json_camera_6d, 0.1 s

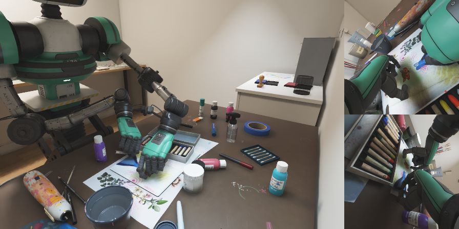R -163 150 685, -29 95 8, 70 26 -66, 0, tips 18 36 106, 19 53 108, 6 45 63, -11 43 56, -22 42 51. L -61 185 610, -1 94 35, 58 -28 77, 36, tips 14 -12 111, 15 -83 114, 6 -44 74, -10 -40 66, -22 -39 60. Base. Camera 406, 0 -93 -37
{"right": {"position": [-0.163, 0.150, 0.685], "rotation": [0.650, 0.137, 0.748, 0.703, 0.265, -0.660], "gripper": 0.000, "thumb": [0.018, 0.036, 0.106], "index": [0.019, 0.053, 0.108], "middle": [0.006, 0.045, 0.063], "ring": [-0.011, 0.043, 0.056], "little": [-0.022, 0.042, 0.051]}, "left": {"position": [-0.061, 0.185, 0.610], "rotation": [-0.816, -0.210, 0.539, 0.579, -0.280, 0.766], "gripper": 0.036, "thumb": [0.014, -0.012, 0.111], "index": [0.015, -0.083, 0.114], "middle": [0.006, -0.044, 0.074], "ring": [-0.010, -0.040, 0.066], "little": [-0.022, -0.039, 0.060]}, "base": [0.000, 0.000, 0.000]}

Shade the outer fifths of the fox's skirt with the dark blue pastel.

{"right": {"position": [-0.157, 0.138, 0.677], "rotation": [0.637, 0.075, 0.767, 0.728, 0.267, -0.631], "gripper": 0.000, "thumb": [0.020, 0.053, 0.097], "index": [0.023, 0.036, 0.093], "middle": [0.006, 0.045, 0.063], "ring": [-0.011, 0.043, 0.056], "little": [-0.022, 0.042, 0.051]}, "left": {"position": [-0.061, 0.195, 0.617], "rotation": [-0.817, -0.216, 0.535, 0.577, -0.302, 0.759], "gripper": 0.040, "thumb": [0.015, -0.011, 0.112], "index": [0.014, -0.088, 0.116], "middle": [0.006, -0.044, 0.074], "ring": [-0.010, -0.040, 0.066], "little": [-0.022, -0.039, 0.060]}, "base": [0.000, 0.000, 0.000]}
